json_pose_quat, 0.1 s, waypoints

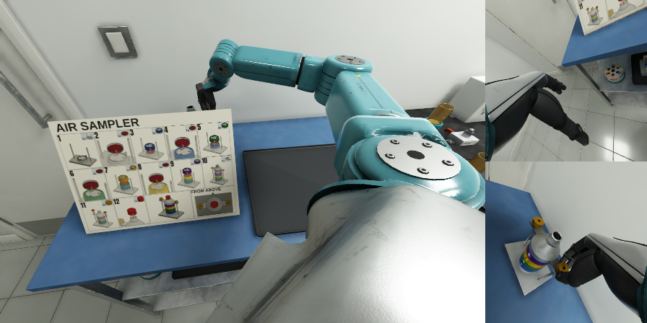R 571 -463 1001, -1 0 -100, 97 -25 -1, 18, tips 15 31 124, 21 64 125, 4 64 125. L 364 196 892, -6 0 -100, -100 0 6, 96, tips 15 12 123, 21 -106 124, 4 -106 125. Base. Head -53 46. Camera 118 -64 1360, 42 -55 -72, -80 -61 0
{"right": {"position": [0.571, -0.463, 1.001], "rotation": [0.003, -0.791, -0.612, 0.005], "gripper": 0.018, "thumb": [0.015, 0.031, 0.124], "index": [0.021, 0.064, 0.125], "middle": [0.004, 0.064, 0.125]}, "left": {"position": [0.364, 0.196, 0.892], "rotation": [0.021, 0.707, -0.707, -0.022], "gripper": 0.096, "thumb": [0.015, 0.012, 0.123], "index": [0.021, -0.106, 0.124], "middle": [0.004, -0.106, 0.125]}, "base": [0.000, 0.000, 0.000], "head": [-0.919, 0.801]}

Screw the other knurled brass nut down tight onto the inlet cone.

{"right": {"position": [0.574, -0.464, 1.002], "rotation": [0.000, -0.904, -0.427, 0.000], "gripper": 0.004, "thumb": [0.017, 0.046, 0.120], "index": [0.020, 0.053, 0.122], "middle": [0.004, 0.058, 0.123]}, "left": {"position": [0.364, 0.195, 0.892]}, "head": [-0.910, 0.800]}
